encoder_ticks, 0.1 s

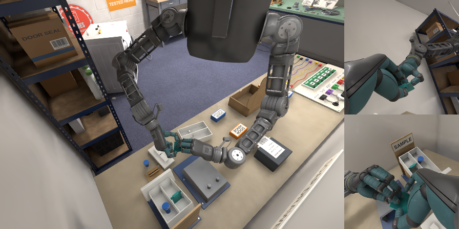R joints 43 47 -63 102 80 -41 44, 501 -59 981, -33 67 -66, 94 26 -22, 27, tips 16 18 107, 16 77 108, 6 45 66, -10 42 58. L joints 18 14 -30 78 122 -56 -81, 499 -46 992, -3 -89 -46, -32 45 -84, 5, tips 15 -36 124, 23 -56 125, 7 -56 125, -10 -40 61. Torso joints 455. Base. Camera 864 96 1602, -62 -29 -72, -37 93 -6
2537,2587,1329,3205,2956,1584,2543,27,16,18,107,16,77,108,6,45,66,-10,42,58,2250,2210,1709,2941,3432,1414,1129,5,15,-36,124,23,-56,125,7,-56,125,-10,-40,61,455,0,0,2048

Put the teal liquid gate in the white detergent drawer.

2537,2587,1329,3204,2956,1584,2543,30,15,15,108,15,79,109,6,45,66,-10,42,58,2250,2212,1710,2943,3432,1413,1131,0,17,-52,119,22,-48,122,6,-47,121,-10,-41,58,455,0,0,2048
